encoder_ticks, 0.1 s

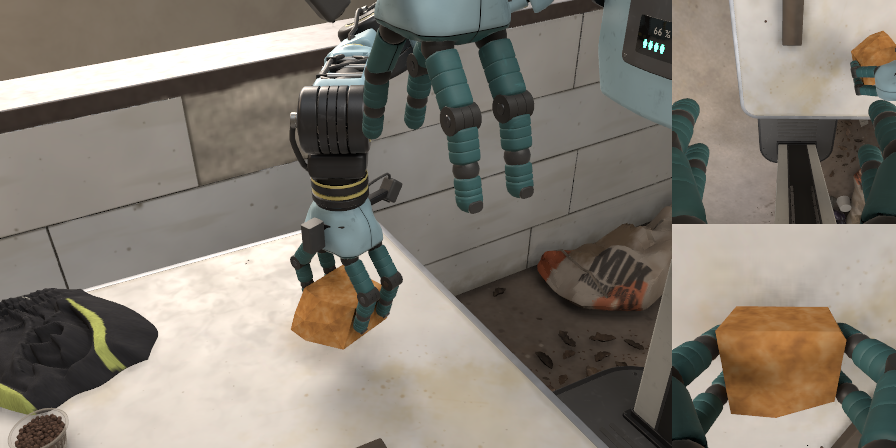R joints 60 34 -72 99 65 -93 -52, 464 -113 71, 1 0 -100, -37 93 0, 63, tips 19 -41 131, 19 38 131, -19 38 131, -19 -41 131. L joints 108 27 -85 89 -74 103 -25, 465 78 336, 0 0 -100, 0 -100 0, 112, tips 19 66 131, 19 -66 131, -19 -66 131, -19 66 131. Torso joints 529. Camera 680 424 516, -31 -80 -51, -92 40 -6
2732,2430,1230,3169,2792,985,1459,63,19,-41,131,19,38,131,-19,38,131,-19,-41,131,3278,2351,1085,3064,1210,3224,1768,112,19,66,131,19,-66,131,-19,-66,131,-19,66,131,529

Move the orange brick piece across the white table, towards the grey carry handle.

2723,2566,1242,3278,2830,992,1438,48,19,-6,122,19,-12,110,-19,-12,110,-19,10,112,3277,2352,1085,3066,1209,3223,1768,112,19,66,131,19,-66,131,-19,-66,131,-19,66,131,530
